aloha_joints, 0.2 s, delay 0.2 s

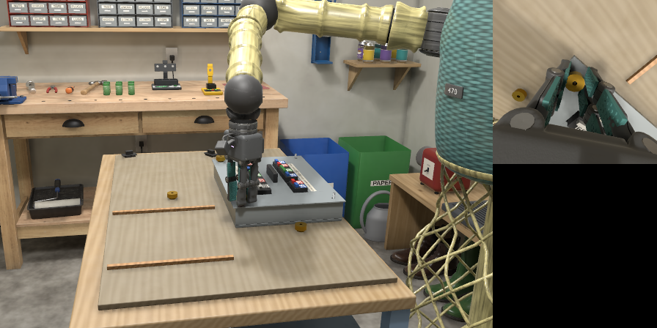R joints 98 33 67 106 -89 -70 54, 701 -59 89, 0 1 -100, 29 -96 -1, 24. Torso joints 747. Base. Camera 1054 1020 528, -30 -90 -31, -95 31 2
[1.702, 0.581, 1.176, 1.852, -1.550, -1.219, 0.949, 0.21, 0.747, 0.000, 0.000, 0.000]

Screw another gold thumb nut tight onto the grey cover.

[1.705, 0.580, 1.171, 1.855, -1.559, -1.218, 1.780, 0.18, 0.746, 0.000, 0.000, 0.000]
